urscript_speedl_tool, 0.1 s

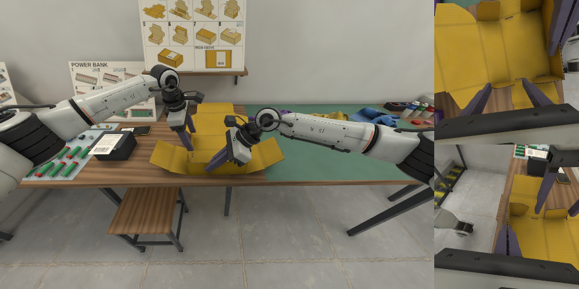R -29 411 323, -64 77 -2, -3 1 100, 3. L -106 391 455, 14 98 16, 0 16 -99, 87. Base. Head 0 43. Camera 457, 0 68 73, 100 0 0

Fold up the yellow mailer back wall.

speedl(in_tool([0.000, 0.000, 0.000, 0.00, 0.00, 0.00]), a=5) # right
rq_move(255) # right
speedl(in_tool([-0.002, 0.066, -0.029, -0.34, -0.01, -0.06]), a=5) # left
rq_move(85) # left
set_base([0.000, 0.000, 0.00])
set_head([0.00, 0.00])
